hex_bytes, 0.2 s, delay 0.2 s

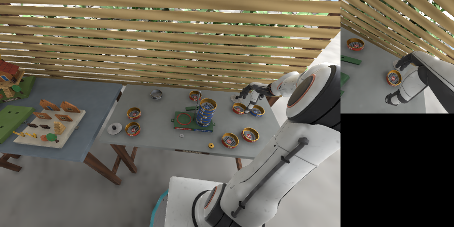R 464 600 575, -12 99 2, 18 0 98, 108, tips 22 1 177, 34 131 178, 9 131 178, -14 57 94, -30 55 84. Base. Camera 736, 0 77 63, 100 0 0

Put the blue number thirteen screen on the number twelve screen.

5F890B8C67F38138BD347800800800800800800800800800800800800800800800800800800
